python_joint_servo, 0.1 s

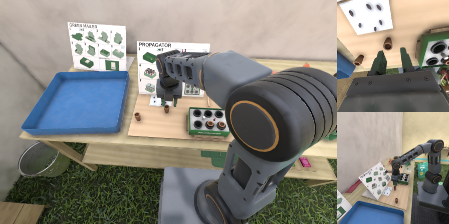R joints -29 8 110 0 62 29, 403 189 91, 0 -1 -100, 0 -100 1, 36. Torso joints 218. Base. Camera 13 171 553, 59 3 -81, 6 -100 0
arm.servo_j([-0.505, 0.133, 1.926, -0.005, 1.086, 0.502])
arm.gripper.move(0.036)
torso.move(0.218)
base.move(0.000, 0.000, 0.000)

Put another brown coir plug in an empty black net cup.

arm.servo_j([-0.520, 0.167, 1.901, 0.003, 1.072, 0.531])
